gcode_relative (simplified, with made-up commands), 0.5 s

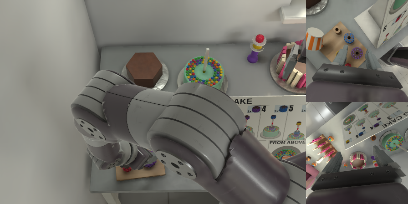R 340 -85 307, 0 0 -100, 55 83 0, 94. L 357 313 84, 25 -45 -86, -88 -47 0, 54. Base. Camera -1 359 1004, 47 -10 -87, -26 -97 -3

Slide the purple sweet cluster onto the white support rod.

T2 G91 G1 X-2.4 Y1.8 Z-14.8 A-0.1 B-0.2 C1.2 S54.1
